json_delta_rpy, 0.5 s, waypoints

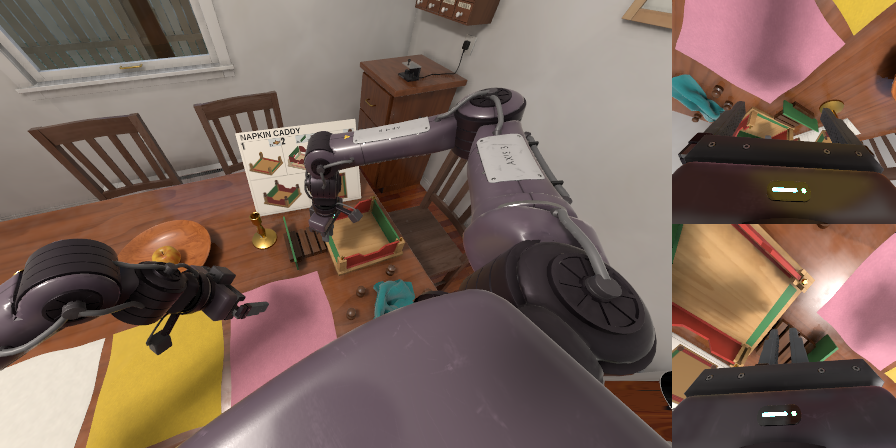R 459 -234 115, 0 -1 -100, -51 86 0, 15. L 388 30 184, 17 -39 -91, 92 39 0, 110. Base. Head -33 52. Camera 119 -42 673, 51 -33 -79, -54 -84 0

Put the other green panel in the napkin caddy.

{"right": {"position": {"x": 71.3, "y": 74.8, "z": -0.4}, "rotation": {"roll": 0.1, "pitch": -0.1, "yaw": -34.4}}, "left": {"position": {"x": 0.0, "y": 0.3, "z": 0.1}, "rotation": {"roll": 0.0, "pitch": 0.1, "yaw": 0.0}}}
